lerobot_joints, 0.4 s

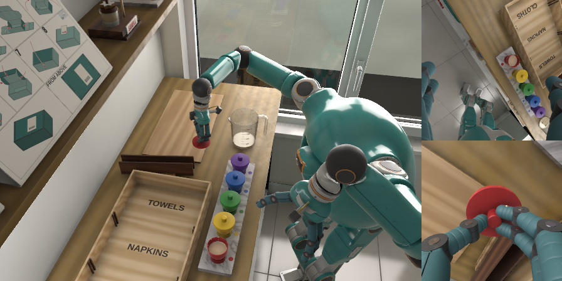R joints 78 86 -50 112 95 -91 -52, 457 -328 123, 7 0 -100, -13 99 -1, 7, tips 0 -12 145, 12 13 146, -12 12 146. L joints 124 93 -56 88 -68 111 -29, 440 367 438, 34 -17 -93, 40 -86 31, 126, tips 0 75 145, 12 -74 147, -12 -74 147. Torso joints 445. Base. Camera 722 814 1170, -19 -71 -67, -96 29 -3
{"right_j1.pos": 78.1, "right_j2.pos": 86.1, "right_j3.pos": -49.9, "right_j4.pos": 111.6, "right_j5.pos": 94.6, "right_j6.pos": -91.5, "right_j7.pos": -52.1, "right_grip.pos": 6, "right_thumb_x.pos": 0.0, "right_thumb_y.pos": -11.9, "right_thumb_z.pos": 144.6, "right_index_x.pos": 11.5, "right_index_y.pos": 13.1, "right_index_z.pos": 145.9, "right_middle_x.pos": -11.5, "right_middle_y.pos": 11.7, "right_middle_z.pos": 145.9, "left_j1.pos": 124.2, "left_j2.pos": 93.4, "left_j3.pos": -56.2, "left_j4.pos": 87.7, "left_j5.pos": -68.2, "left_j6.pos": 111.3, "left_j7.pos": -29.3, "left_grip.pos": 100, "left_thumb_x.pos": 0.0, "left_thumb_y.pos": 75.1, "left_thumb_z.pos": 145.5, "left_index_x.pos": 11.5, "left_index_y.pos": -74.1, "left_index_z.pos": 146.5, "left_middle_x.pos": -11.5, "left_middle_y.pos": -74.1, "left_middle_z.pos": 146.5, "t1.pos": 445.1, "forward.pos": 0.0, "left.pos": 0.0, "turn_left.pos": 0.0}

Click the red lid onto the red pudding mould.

{"right_j1.pos": 87.5, "right_j2.pos": 70.0, "right_j3.pos": -53.6, "right_j4.pos": 109.5, "right_j5.pos": 91.4, "right_j6.pos": -97.1, "right_j7.pos": -38.4, "right_grip.pos": 0, "right_thumb_x.pos": 0.0, "right_thumb_y.pos": -4.3, "right_thumb_z.pos": 141.4, "right_index_x.pos": 11.5, "right_index_y.pos": 6.8, "right_index_z.pos": 143.4, "right_middle_x.pos": -11.5, "right_middle_y.pos": 5.0, "right_middle_z.pos": 143.6, "left_j1.pos": 124.4, "left_j2.pos": 93.4, "left_j3.pos": -56.1, "left_j4.pos": 87.6, "left_j5.pos": -68.2, "left_j6.pos": 111.4, "left_j7.pos": -29.3, "left_grip.pos": 100, "left_thumb_x.pos": 0.0, "left_thumb_y.pos": 75.1, "left_thumb_z.pos": 145.4, "left_index_x.pos": 11.5, "left_index_y.pos": -74.1, "left_index_z.pos": 146.5, "left_middle_x.pos": -11.5, "left_middle_y.pos": -74.1, "left_middle_z.pos": 146.5, "t1.pos": 444.5, "forward.pos": 0.2, "left.pos": 0.0, "turn_left.pos": 0.0}
